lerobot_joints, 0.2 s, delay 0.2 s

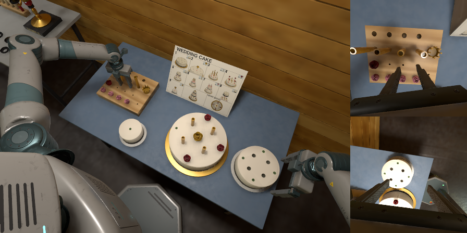R joints 108 54 -123 100 -75 67 -66, 592 -344 297, -3 14 -99, -97 -26 0, 128. L joints 79 71 -110 91 85 -60 49, 519 551 122, 0 -1 -100, 44 -90 1, 52. Torso joints 781. Base. Camera 231 -172 1116, 30 33 -90, 69 -72 -3
{"right_j1.pos": 107.7, "right_j2.pos": 53.7, "right_j3.pos": -122.7, "right_j4.pos": 99.9, "right_j5.pos": -74.8, "right_j6.pos": 66.7, "right_j7.pos": -65.9, "right_grip.pos": 100, "left_j1.pos": 79.4, "left_j2.pos": 70.8, "left_j3.pos": -110.2, "left_j4.pos": 91.5, "left_j5.pos": 85.5, "left_j6.pos": -59.5, "left_j7.pos": 48.8, "left_grip.pos": 40, "t1.pos": 781.5, "forward.pos": 0.0, "left.pos": 0.0, "turn_left.pos": 0.0}

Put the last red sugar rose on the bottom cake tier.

{"right_j1.pos": 107.9, "right_j2.pos": 53.7, "right_j3.pos": -122.7, "right_j4.pos": 99.9, "right_j5.pos": -74.7, "right_j6.pos": 66.9, "right_j7.pos": -65.9, "right_grip.pos": 100, "left_j1.pos": 78.0, "left_j2.pos": 75.9, "left_j3.pos": -112.6, "left_j4.pos": 80.1, "left_j5.pos": 93.4, "left_j6.pos": -55.5, "left_j7.pos": 32.9, "left_grip.pos": 40, "t1.pos": 779.6, "forward.pos": 0.0, "left.pos": -0.1, "turn_left.pos": 0.0}
